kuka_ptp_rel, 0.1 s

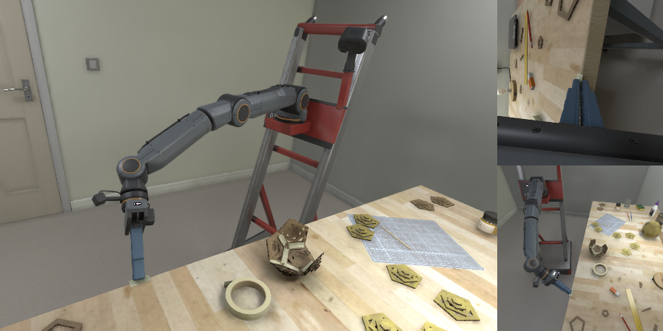R joints -7 85 28 61 52 -10, 923 302 7, 32 74 -59, -12 -59 -80, 4. Torso joints 724. Camera 1120 816 521, -66 -64 -39, -72 69 8

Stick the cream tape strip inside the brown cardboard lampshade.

PTP_REL {A1 0.05, A2 -0.27, A3 0.37, A4 0.08, A5 0.00, A6 -0.16}
GRIP(0.0)
